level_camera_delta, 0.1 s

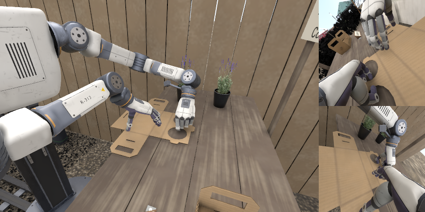R -60 377 522, 3 100 2, 90 -3 43, 96, tips 15 -12 123, 21 106 124, 4 106 125, -13 107 122, -28 104 102. L 98 423 562, 0 100 0, 29 0 96, 11, tips 16 -24 107, 19 -56 108, 6 -45 63, -10 -43 56, -22 -42 51. Base. Camera 1241, 1 48 87, 100 -2 0

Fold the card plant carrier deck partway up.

R501524500500500499500t500500500i500500500m500500500r500500500l500500500 L500500500500500500489t499497498i501506496m500500500r500500500l500500500 B500500500
